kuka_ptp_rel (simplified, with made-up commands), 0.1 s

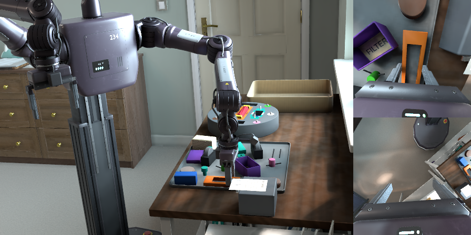R joints -9 134 22 119 -73 41 138, 399 -316 399, 0 0 -100, 0 100 0, 110. L joints 76 33 -105 71 -64 -4 -13, 531 213 31, 0 0 -100, 62 -79 0, 55. Torso joints 758. Base. Camera 1628 -737 778, -78 53 -33, 58 81 -9

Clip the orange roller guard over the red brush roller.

L: PTP_REL {A1 1.38, A2 1.06, A3 0.73, A4 1.91, A5 -1.71, A6 0.09, A7 0.70}
L: GRIP(44.7)
